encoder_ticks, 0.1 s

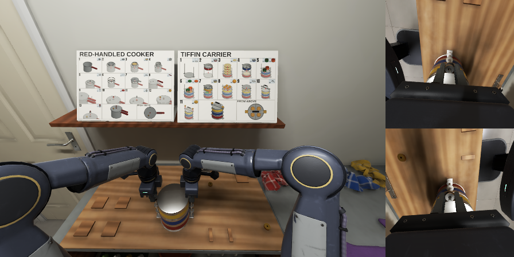R joints -15 38 28 94 -35 69 -32, 423 4 169, 0 0 -100, -100 2 0, 22. L joints -22 20 -11 105 -19 60 -68, 424 169 170, 1 0 -100, 100 0 1, 22. Torso joints 505. Base. Head 0 31. Camera 63 1 723, 86 0 -51, 0 -100 0
1880,2486,2367,3117,1650,2837,1686,22,1794,2280,1921,3246,1837,2728,1272,22,505,0,0,2048,2048,2398

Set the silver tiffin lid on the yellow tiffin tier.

1880,2490,2365,3119,1648,2831,1687,0,1797,2285,1921,3247,1837,2721,1272,0,505,0,0,2048,2047,2400
